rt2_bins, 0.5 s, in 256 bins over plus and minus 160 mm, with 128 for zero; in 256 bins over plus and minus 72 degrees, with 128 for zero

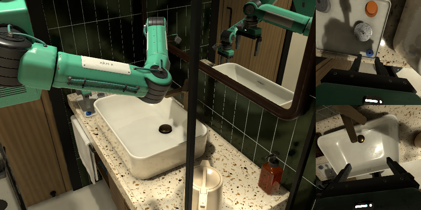R 606 45 1179, 0 0 -100, 0 -100 0, 110. L 339 433 882, 0 1 -100, 6 -100 -1, 41. Base. Camera 138 -1040 1746, 33 78 -52, 91 -41 -3

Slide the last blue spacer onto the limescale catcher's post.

0 128 128 128 128 128 128 0 128 127 121 128 128 127 160 128 128 128
